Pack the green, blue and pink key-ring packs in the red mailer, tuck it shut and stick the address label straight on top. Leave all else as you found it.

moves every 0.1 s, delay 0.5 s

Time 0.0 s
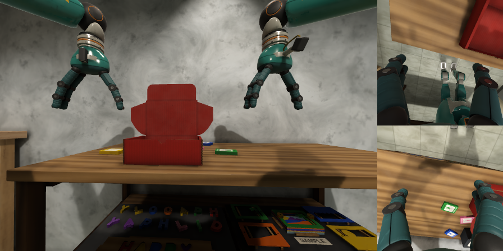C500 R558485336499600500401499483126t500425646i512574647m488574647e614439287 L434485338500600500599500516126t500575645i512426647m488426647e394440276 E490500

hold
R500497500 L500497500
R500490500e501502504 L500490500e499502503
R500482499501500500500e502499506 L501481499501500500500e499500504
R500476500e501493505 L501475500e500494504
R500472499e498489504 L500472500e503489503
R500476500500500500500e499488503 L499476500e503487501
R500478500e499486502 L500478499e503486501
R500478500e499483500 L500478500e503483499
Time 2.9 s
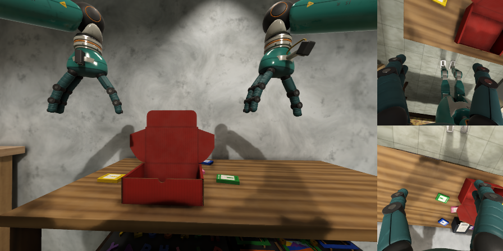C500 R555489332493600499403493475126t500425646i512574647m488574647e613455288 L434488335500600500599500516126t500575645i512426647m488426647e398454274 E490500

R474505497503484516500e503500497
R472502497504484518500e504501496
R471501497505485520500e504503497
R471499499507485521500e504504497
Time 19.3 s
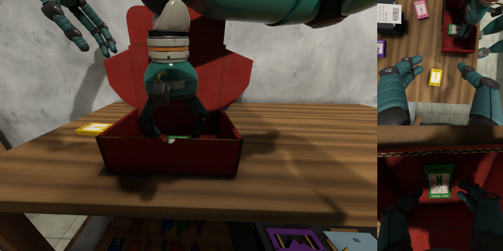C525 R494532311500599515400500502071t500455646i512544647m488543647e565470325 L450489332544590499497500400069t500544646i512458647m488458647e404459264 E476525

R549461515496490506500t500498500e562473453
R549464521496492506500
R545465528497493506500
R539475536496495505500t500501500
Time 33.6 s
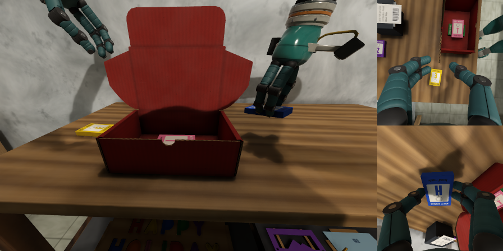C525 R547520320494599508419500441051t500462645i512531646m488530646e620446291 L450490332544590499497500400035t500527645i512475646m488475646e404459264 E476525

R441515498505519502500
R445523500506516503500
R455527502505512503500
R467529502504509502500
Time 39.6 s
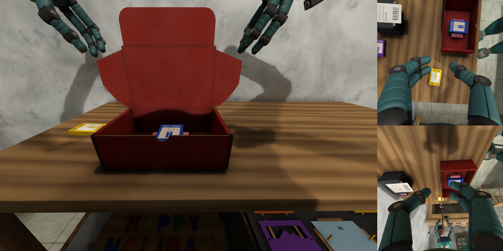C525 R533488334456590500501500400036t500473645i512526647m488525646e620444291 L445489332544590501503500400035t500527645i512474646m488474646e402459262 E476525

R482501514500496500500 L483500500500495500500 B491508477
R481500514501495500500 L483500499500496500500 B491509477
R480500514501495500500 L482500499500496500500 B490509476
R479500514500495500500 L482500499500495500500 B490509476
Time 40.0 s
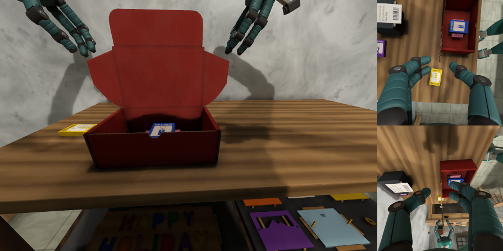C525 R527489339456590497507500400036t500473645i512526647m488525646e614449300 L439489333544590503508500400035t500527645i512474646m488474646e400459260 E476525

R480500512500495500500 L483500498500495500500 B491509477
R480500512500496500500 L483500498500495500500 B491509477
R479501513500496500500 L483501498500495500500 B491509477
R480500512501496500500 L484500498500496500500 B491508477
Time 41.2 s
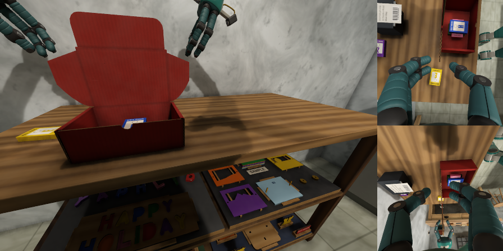C525 R502488356458590488527500404036t500473645i512526647m488525646e585457321 L417489331542590512528500404035t500527645i512474646m488474646e391459252 E476525

R493500504 L494500499 B496503492
R494501503500499500500 L496501500500499500500 B497502494
R496500502 L497500499 B498501496
hold
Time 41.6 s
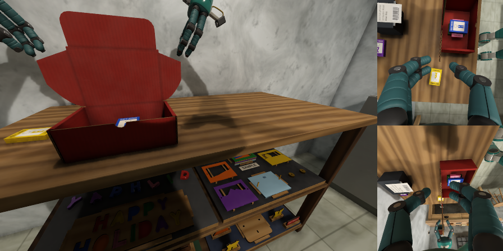C525 R495488358458590486531500405036t500473645i512526647m488525646e577458323 L412489330542590514533499406035t500527645i512474646m488474646e389459250 E476525

hold
hold
L500500500 E512496
E538486
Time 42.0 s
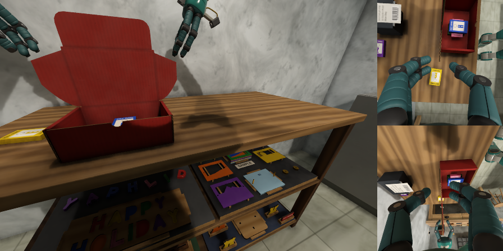C525 R492488360458590485533500406036t500473645i512526647m488525646e573458324 L410489329541590515535500406035t500527645i512474646m488474646e388459249 E476525

E569474
E590466
E591466
E570474
hold
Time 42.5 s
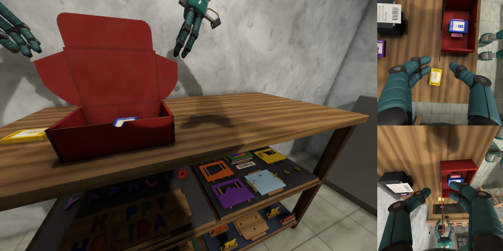C524 R495489360458590487531500405036t500473645i512526647m488525646e575458322 L412490331542590514532500405035t500527645i512474646m488474646e388459252 E477524

hold
hold
hold
hold
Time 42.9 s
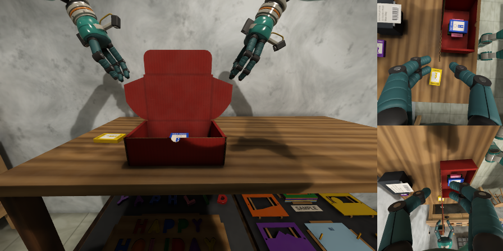C516 R547492352456590504492500400036t500473645i512526647m488525646e605461286 L459493357544590497494500400035t500527645i512474646m488474646e406462292 E500516

hold
hold
R498505500t500504500i500494499m500495500 L503504500t500495500i500505500m500505500
R495510500 L506509501
R494514501t500504500 L508514501500501500500t500495500
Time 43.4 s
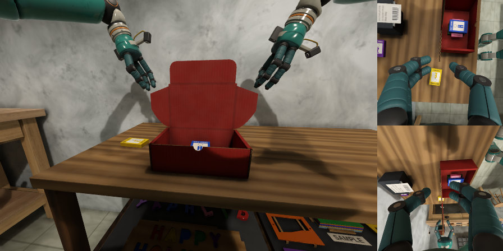C515 R554493349456590506486500401036t500473645i512526647m488525646e609462280 L467494359544590494488500401035t500527645i512474646m488474646e411463298 E503514

R493516501t500504500i500495500m500495500 L509516500t500495500i500505500m500505500
R492518501t500504500m500495500 L509517499t500495500i500505500m500505500
R492517501t500504500i500496500 L509517499t500495500
R493515501t500504500i500496500m500495500 L508515499t500495500i500505500m500505500
R494511500t500504500i500495500m500495500 L506512499t500495500i500505500m500505500
R496506500t500504500m500495500 Lt500495500
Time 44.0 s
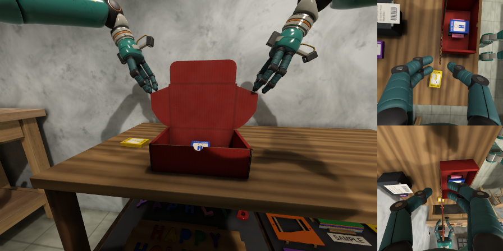C515 R552497349457590506486500401027t500477645i512521646m488521646e609465280 L469498360544590494487500401026t500522645i512479646m488479646e412466299 E503514

R499502500t500504500i500495500m500495500 L500502500t500495500i500505500m500505500
Rt500504500i500495500m500495500 Lt500495500i500505500m500505500
Rt500504500i500495500m500495500 Lt500495500i500505500m500505500
Rt500504500i500495500m500495500 Lt500495500i500505500m500505500
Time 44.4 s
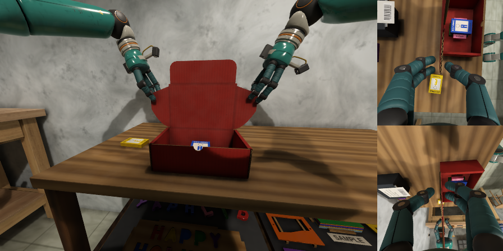C515 R549504349457590506486500401017t500482645i512516646m488516646e608468281 L473505359544590494487500401014t500516645i512484646m488484646e412469299 E503514

Rt500504500i500495500m500495500 Lt500499500i500505500m500505500
R500500500500501500500t500504501i500495500 L500500500500499500500t500497499i500502499m500502499
R499500497500507500500t500499500i500499500m500499499 L500500497500493501500t500492496i500505497m500505497
R498500493500515500500t500504498i500497498m500495498 L500500493500485500500t500487493i500508495m500508495
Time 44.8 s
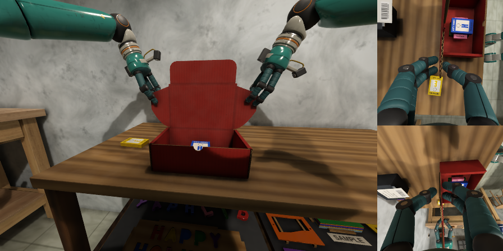C515 R548505349457590506486500401008t500486645i512511646m488511647e608468281 L473506359544590494487500401005t500511645i512489647m488489647e412469299 E503514

R496500490500521500500t500510495i500494497m500492496e516494486 L501500489501479500500t500487493i500509496m500509496
R495500489501524500500t500513494i500492496m500490496 L502500487501476499500m500510496
R494499488502525500500 L504500486501475499500m500511496
R492500487502526501500m500489495 L505501486501474499500m500512495
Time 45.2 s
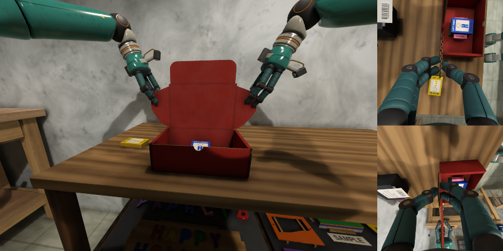C515 R548505349456590506486500401001t500489646i512507647m488507647e608468281 L473506359544590494488500401000t500509646i512492647m488492647e412469299 E503514

R489500488502526501500 L508500486502474499500t500489495
R487501489501526501500 L510501486502474498500
R485501491501526502500m500491496 L512501487501474498500
R484501492502526502500 L513502488500474498500
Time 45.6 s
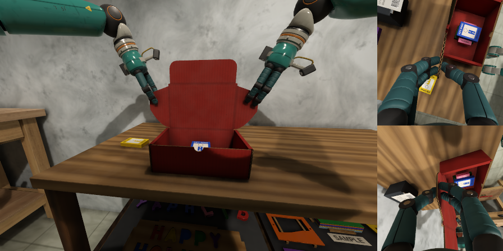C515 R547505345462590521454501411000t500490645i512504646m488507647e616466274 L473506355543590510521501402000t500507645i512493646m488491647e400470293 E503514

R483502493503525501500e487495512 L514503489501475498500
R483503494503525501500 L514504490503475498500i500511495m500509496
R483504495504525502500 L514505490504475497500
R484506494506525502500i500491496m500494497 L514507490505475497500
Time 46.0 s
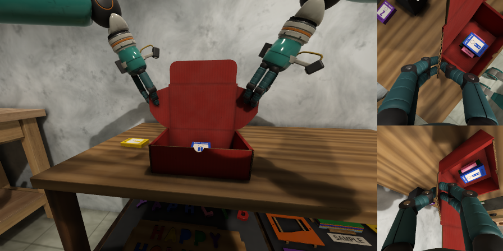C515 R545505341471589535427503432000t500490645i512504645m488505646e617464272 L475506350537589527553503415000t500507645i512492646m488491646e395468290 E503514

R486510491510521501500 L513511488509479497500
R488514489514515500500 L510515486513485496500
R491518487516509499500 L505519485515491496500
R493520487516504499500 L502521487515496497500
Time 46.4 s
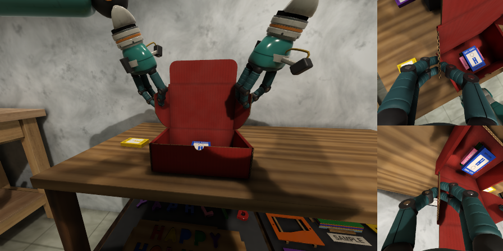C515 R539506338485587547406503465000t500490645i512506646m488504646e613463276 L479506346526587541581503441000t500507645i512491647m488493646e397467291 E503514

R495518490514501499500t500512494i500488495m500496498 L502520490513499498500
R497515493511500498500 L502516493511501499500e499514498
R498509497506499499500 L502510496506501500500
hold
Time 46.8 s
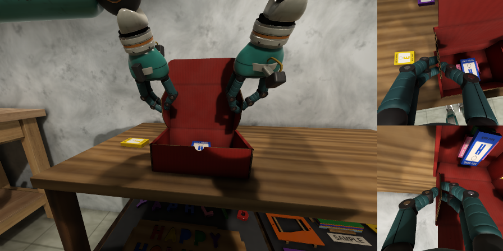C515 R534509334501579561400504496000t500490645i512507646m488503645e606466282 L483509341516579559595504470000t500507645i512490646m488493646e401470294 E503514

Ri500487494m500497499
hold
Rt500509496i500490495m500498499
Rt500503499i500497499m500499500
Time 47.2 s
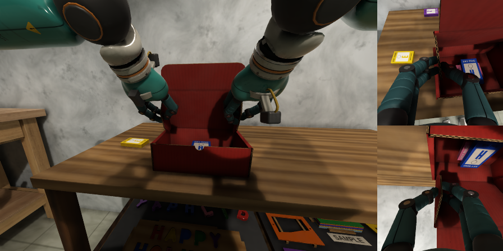C515 R532515329505564576400505502000t500490645i512508647m488503645e604473284 L484516336516564575597505475000t500507645i512490646m488493646e400478293 E503514

Rt500499500i500501500m500501500
Rt500498500i500502500m500502500 Lm500507498
Rt500497500i500504500m500504500
R500501502500500499500t500497500i500505500m500505500
Rt500490500i500512500m500512501
Rt500482500i500515500m500518501
Rt500473499i500521500m500524502
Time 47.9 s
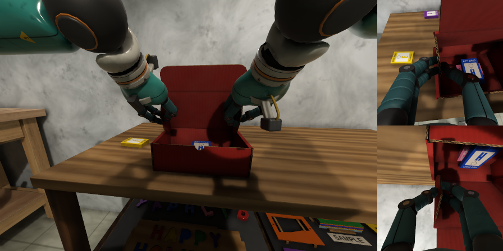C515 R532516329504563578400505501000t500488645i512508647m488503645e605474283 L484516335516563576597505475000t500507645i512490646m488493646e400478292 E503514

Rt500465497i500525500m500527501 Lm500508496
R498495498499499500500t500465498i500532500m500532501
R494480491495497500500t500472499i500527499m500527500
R490464485490495500500t500478501i500532499m500535499e499469501
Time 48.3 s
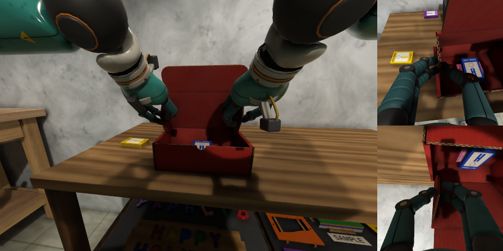C515 R532516329504563578400506501017t500480645i512516647m488511646e604474284 L484516335516563576597505475000t500507645i512491646m488493646e400478292 E503514

R487451482486493501500t500488502i500519500m500522500e497461500
R484444484484493503500t500497502e495459499
R483442493482497506500t500499500i500505499m500507499 L500503501
R481445506481502509500t500499499m500504499
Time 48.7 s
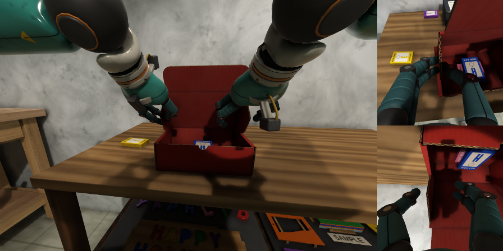C515 R532515329504563577400506500077t500446644i512541648m488538648e604474284 L484516335516563576597505475000t500507645i512491646m488493646e400478292 E503514

R479459521479507510500t500498499
R480477532479510507500t500499500
R480501535481510502500i500501500
R483520531485508499500
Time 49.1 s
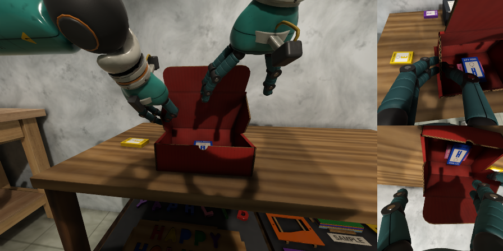C515 R526496322496577564401503490126t500425646i512570647m488570648e603459284 L484516335516563576597506475000t500507645i512491646m488493646e400478292 E503514

R487528522491504498500
R493525513496501498500
R497514505
hold
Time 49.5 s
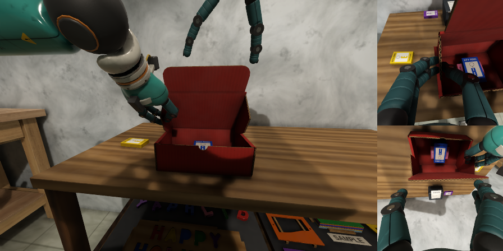C515 R517478328489591539401489500126t500424645i512573647m488574647e592450288 L484516335516563576597506475000t500507645i512491646m488493646e400478292 E503514

hold
hold
Lt500492497i500507498m500506498
Lt500498499i500502499m500501499
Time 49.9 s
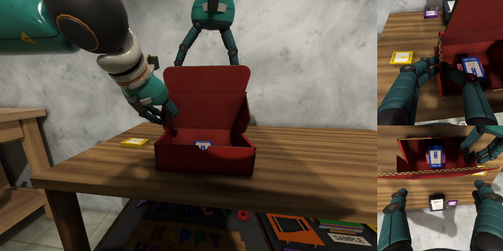C515 R511488338494597524401492508126t500424646i512574647m488574647e579454294 L484516335516563576597506475000t500507645i512491646m488493646e400478292 E503514

Lt500501500i500499500m500499500
Lt500502500i500498500m500498500
Lt500503500i500497500m500497500
Lt500506500i500495500m500494500
Lt500512500i500487500m500487500
Li500490500m500489500
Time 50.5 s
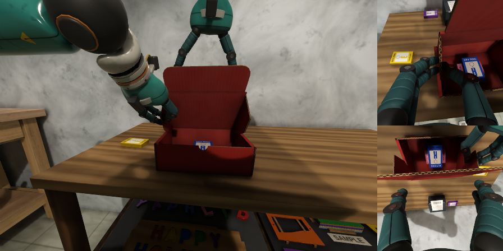C515 R511489338494597525401492508126t500424646i512574647m488574647e579454294 L484516335516563576597505475000t500508645i512491646m488492646e400478292 E503514

Li500494500m500493500
Lt500503500
L500498499
L498494493t500501500
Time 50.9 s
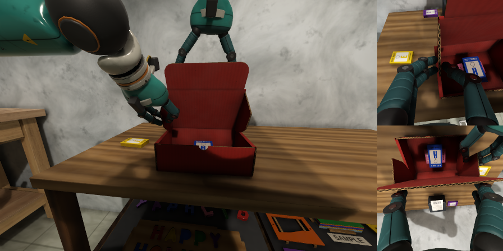C515 R511489338494597525401492508126t500424646i512574647m488574647e580454293 L484517335516563576597506475008t500513645i512487646m488488646e400478292 E503514

L496489486
L495485482
L492484481499500499500
L482486486497502497500
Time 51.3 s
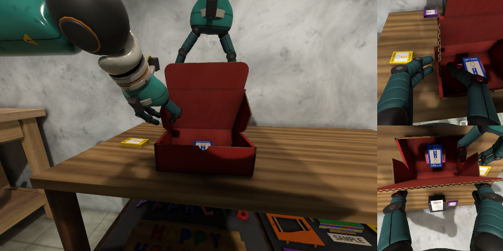C515 R511489338494597525401492508126t500424646i512574647m488574647e580454293 L484517335516563576597506475026t500522646i512479646m488479646e400478292 E503514

R500502499 L472491493494504494500
R501506496499500499500i500499500 L463497504489505491500
R503512493499500498500 L464502518486506488500
R503518491498500496500 L480506536483507485500
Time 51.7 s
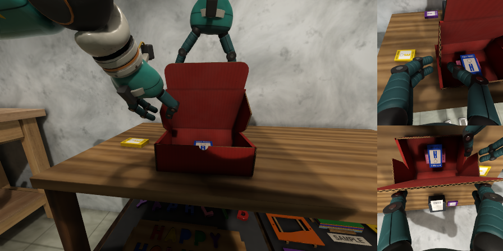C515 R511489338494597525401491508126t500424646i512574647m488574647e580454293 L482512329516563576596506474026t500522646i512479646m488479646e399476292 E503514

R501522490496501495500i500497501 L499508550481508484500
R499525490495502494500 L510509556481507484500
R498527489494505493500 L517510554482506486500
R496526488494509492500i500496502e485505504 L526511547484506487500
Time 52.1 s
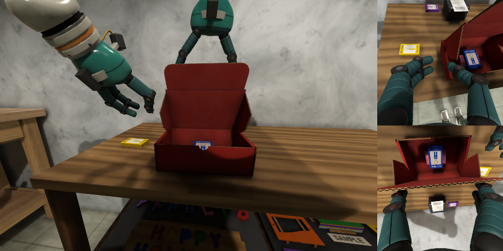C515 R512491336495597524401492509126t500424646i512576646m488574647e581456293 L468509330530571564594489468026t500522646i512479646m488479646e378467274 E503514

R495526487494513492500i500496502e481498504 L536512538485506488500
R494525488496518493500e481496503 L544512525487505491500
R494523489497522494500e482502503 L550510514490504494500
R494521489498523497500e487508503 L552510506492504496500
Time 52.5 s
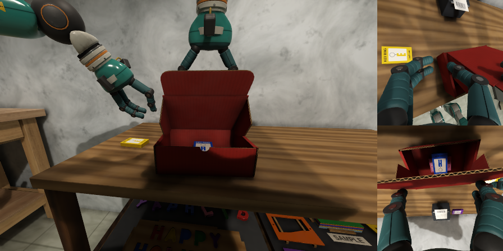C515 R512500332502598519401499512126t500424646i512576646m488574647e579458294 L470513349550576542586462466027t500522646i512479646m488479646e380469276 E503514

R495522489498523501500i500497501e495513502 L553511503493504496500
R497521491499523504500 L553510503494503496500
R498519492499522506500 L551509502494503497500
R498517494499518507500 L543508501494503498500
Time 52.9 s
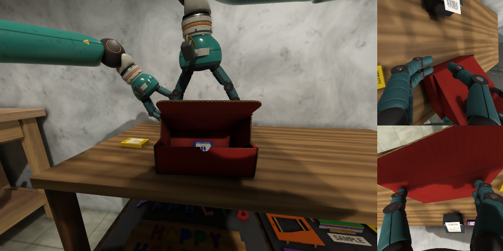C515 R510511327515598509407511534126t500424646i512574647m488574647e572459296 L487518362565573520575442469027t500522646i512479646m488479646e399479292 E503514

R499512496499514506500i500499501 L532505502496502498500
R500507498499508504500 L517503501
hold
hold
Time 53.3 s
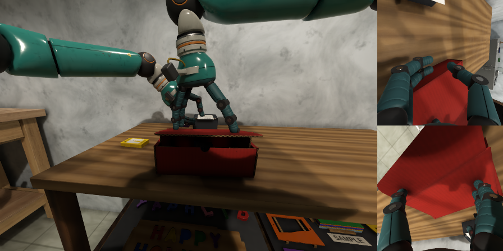C515 R508520322513599501426509566126t500424646i512573647m488574647e571465296 L513522363571571506569433472027t500522646i512479646m488479646e425484301 E503514

R501501501500500499500i500499500
R501502501500499501500 L501501500
R502506498500497507500 L507504499500499500500
R504511496501495514500 L513507496500498500500
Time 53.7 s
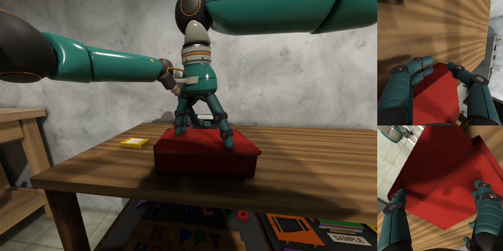C515 R507523320506600499434505575126t500424646i512573647m488574647e574468296 L522524363572569502567431473027t500522646i512479646m488479646e435485303 E503514

R505513498503493520500t500501500 L518510494500498500500
R504513501505492522500i500501500 L519510494500498500500
R503513504507491518500 L516510493500498500500
R502512506509491512500 L512508492
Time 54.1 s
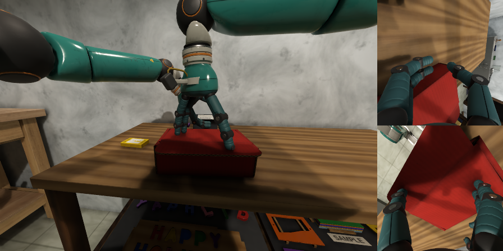C515 R507524320504600499433503575126t500424646i512573647m488574647e574468296 L522524363572569503567431473027t500522646i512479646m488479646e435485303 E503514

R501509505507494506500t500502501 L508505493
R502506503504497504500 L505503495
R503501500502498506500t500504502 L502502498
R504493495501499510500t500505502e519500490
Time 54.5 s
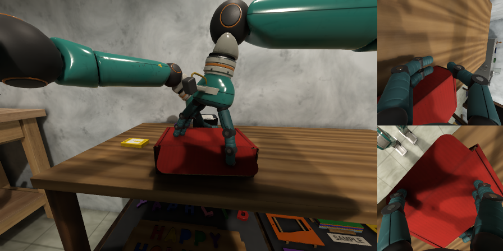C515 R508528319477597503429481568126t500424645i512573647m488574647e589476291 L530528361572569505568431475027t500522646i512479646m488479646e438487303 E503514

R504483491501499512500t500505502e524498487
R503478489501498513500
R501475491502495512500
R501473495503493510500t500501501
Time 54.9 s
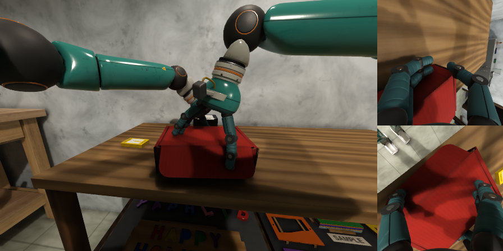C515 R508529320469595507427472562126t500422644i512574647m488574646e595480289 L533530358572569505568431476027t500522646i512479646m488479646e438488302 E503514

R501474496504492508500t500499500
R500476493504491508500
R499482486504490508500t500498499
R499490480503491507500
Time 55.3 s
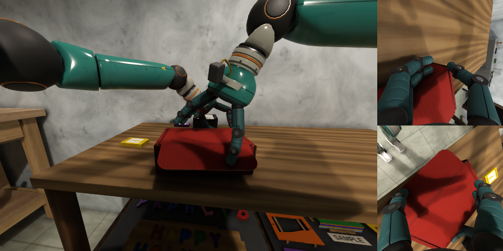C515 R509520315452588506431458559126t500427646i512574647m488574647e605479283 L533530358572569505568431476027t500522646i512479646m488479646e438488302 E503514

R499495480502493505500
R499498484501495503500
R500499491
R500500497500499501500
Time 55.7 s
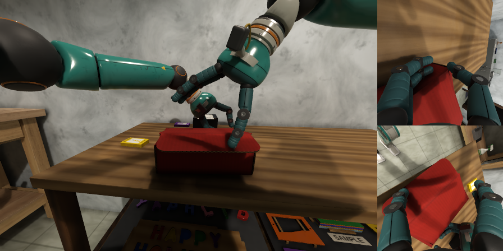C515 R509510313442582504430448549126t500427646i512574647m488574647e608478280 L533530358572569505568431476027t500522646i512479646m488479646e438488302 E503514

hold
hold
R501506501500499500500 L497500501500497500500
R502512501501498499500 L495500502500494500500
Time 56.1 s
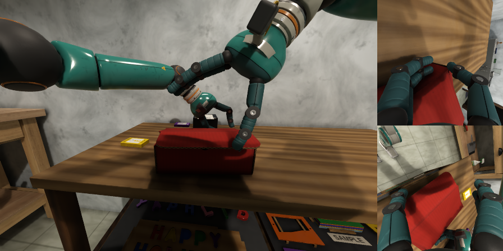C515 R508508305437578501429442541126t500425646i512574647m488574647e612480277 L533530358572569505568431476027t500522646i512479646m488479646e438488302 E503514

R503513503501498499500 L496501501
R502511505501498499500
R502507508 L499500500
R501502511501500500500
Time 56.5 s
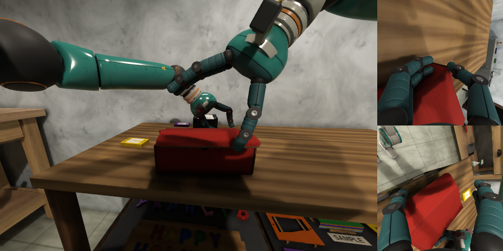C515 R508508304436577501429442540126t500425646i512574647m488574647e613480276 L533530358572569505568431476027t500522646i512479646m488479646e438488302 E503514

R500500513501501500500
R500500515502501499500
R500500516503501499500
R500499517504502499500e496495504
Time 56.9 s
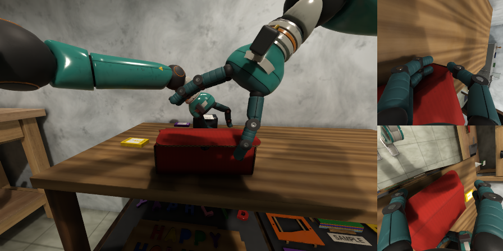C515 R509514306437578500427442537126t500425646i512574647m488574647e613482276 L531530358571569509570431479027t500522646i512479646m488479646e435488302 E503514

R500499518504502499500t500503502
R500499518504501499500t500504502
R500500517504501499500t500505502 Lm500502500
R500500517504501499500
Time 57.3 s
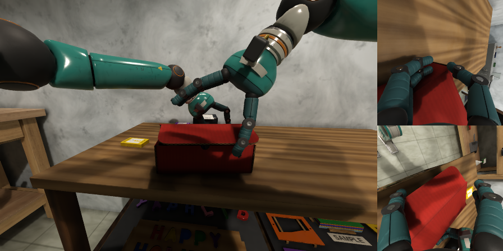C515 R509514311438579501428442538126t500423644i512574647m488574647e611483277 L531530359571569509569431479027t500522646i512479646m488478647e435488302 E503514

R500499517503501499500t500504502
R500499516503501499500t500503501
R500499514503501499500t500503501 Lm500502500
R500500511503501499500
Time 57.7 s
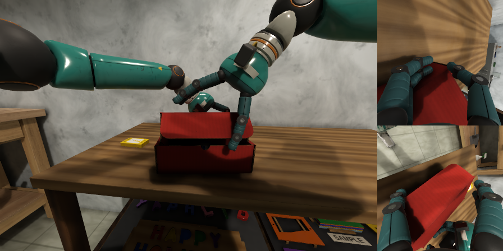C515 R509514318440580507428442538126t500423645i512574647m488574647e610481279 L531530359572569509569431479027t500522646i512479646m488478647e435488302 E503514

R500500507
hold
hold
hold
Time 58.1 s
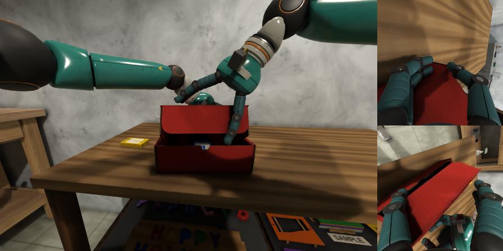C515 R510514325441580511428442537126t500425646i512574647m488574647e607481280 L531530359571569509569431479027t500522646i512479646m488478647e435488302 E503514

R500502504499503495500t500501501
R500505507497506490500
R502505504500502488500t500501500
R505504499504496487500
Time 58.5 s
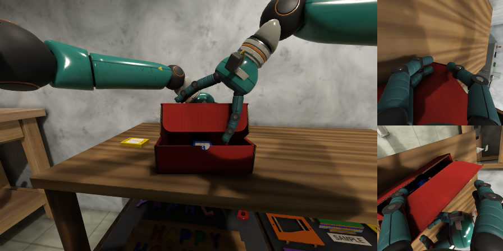C515 R510514327442580513428442537126t500426646i512574647m488574647e606481281 L531530359571569509569431479027t500522646i512479646m488479647e435488302 E503514

R506504495507493487500t500501500
R505505494508493486500
R504506494507493485500
R503506495505493484500t500499500
